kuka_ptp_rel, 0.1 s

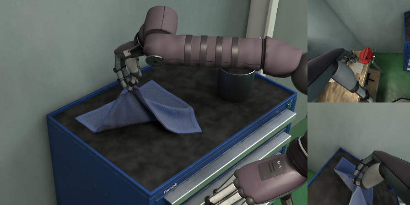R joints 47 34 43 63 -70 60 49, 653 -639 1138, 1 -1 -100, 65 -76 1, 0, tips 16 33 140, 22 49 142, 3 47 141, -13 42 136, -27 45 121. L joints -11 8 42 95 132 -74 -123, 411 -51 1264, 0 0 -100, -100 0 0, 114, tips 15 24 137, 21 -109 141, 4 -109 141, -13 -110 136, -28 -111 118. Torso joints 538. Camera 584 535 1916, 0 -81 -58, -100 -1 2

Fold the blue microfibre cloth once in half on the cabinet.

R: PTP_REL {A1 -0.43, A2 2.67, A3 0.18, A4 -3.03, A5 -0.72, A6 -2.64, A7 -3.56}
R: SET_index({index_x -0.1, index_y -1.3, index_z -0.1})
